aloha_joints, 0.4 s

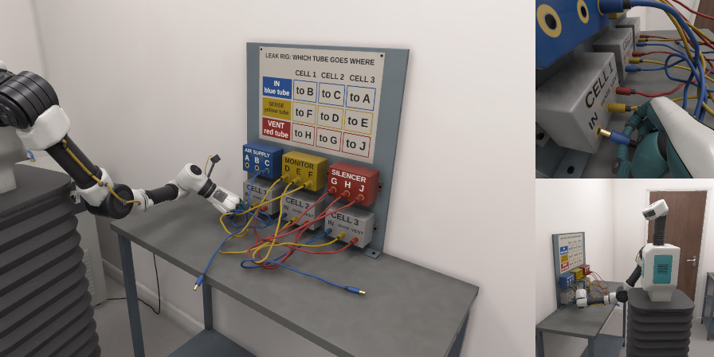R joints 24 5 57 -47 -65 137, 570 -406 29, 62 -20 -76, -32 -95 -2, 3, tips 18 33 107, 19 56 109, 6 45 63, -10 43 56, -22 42 51. Torso joints 443. Base. Camera -557 -994 636, 86 37 -36, 40 -91 1
[0.421, 0.084, 1.002, -0.827, -1.136, 2.389, 0.03, 0.018, 0.033, 0.107, 0.019, 0.056, 0.109, 0.006, 0.045, 0.063, -0.010, 0.043, 0.056, -0.022, 0.042, 0.051, 0.443, 0.000, 0.000, 0.000]

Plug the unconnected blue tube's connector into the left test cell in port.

[0.561, 0.090, 0.937, -0.682, -1.344, 2.109, 0.00, 0.018, 0.041, 0.102, 0.021, 0.043, 0.102, 0.006, 0.044, 0.063, -0.011, 0.043, 0.055, -0.021, 0.041, 0.052, 0.443, 0.000, 0.000, 0.000]
